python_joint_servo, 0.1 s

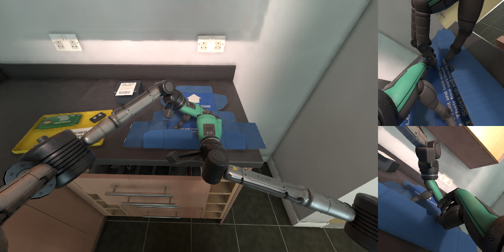R joints 43 34 -72 119 -30 -75 81, 509 -25 67, 67 3 -74, 74 1 67, 19, tips 16 31 124, 21 65 125, 4 65 125, -12 66 122, -28 68 109. L joints 64 16 -58 61 83 -68 -57, 571 -3 -1, 7 -2 -100, -7 100 -2, 96, tips 17 36 106, 21 -129 107, 6 -127 110, -13 -131 104, -31 -125 84. Torso joints 305. Base. Head 2 40. Camera 112 3 455, 72 3 -69, 4 -100 0
right.servo_j([0.744, 0.591, -1.257, 2.073, -0.517, -1.308, 1.411])
right.gripper.move(0.019)
right.move_thumb(0.016, 0.031, 0.124)
right.move_index(0.021, 0.065, 0.125)
right.move_middle(0.004, 0.065, 0.125)
right.move_ring(-0.012, 0.066, 0.122)
right.move_little(-0.028, 0.068, 0.109)
left.servo_j([1.111, 0.278, -1.006, 1.067, 1.442, -1.185, -0.986])
left.gripper.move(0.096)
left.move_thumb(0.017, 0.036, 0.106)
left.move_index(0.021, -0.129, 0.107)
left.move_middle(0.006, -0.127, 0.110)
left.move_ring(-0.013, -0.131, 0.104)
left.move_little(-0.031, -0.125, 0.084)
torso.move(0.305)
base.move(0.000, 0.000, 0.000)
head.move(0.037, 0.702)

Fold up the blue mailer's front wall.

right.servo_j([0.742, 0.591, -1.260, 2.063, -0.518, -1.304, 1.414])
right.gripper.move(0.038)
right.move_thumb(0.014, 0.013, 0.126)
right.move_little(-0.027, 0.068, 0.109)
left.servo_j([1.114, 0.271, -1.010, 1.054, 1.440, -1.186, -0.991])
left.move_thumb(0.018, 0.034, 0.108)
left.move_index(0.021, -0.130, 0.107)
left.move_middle(0.008, -0.123, 0.112)
left.move_little(-0.031, -0.125, 0.083)
head.move(0.036, 0.701)
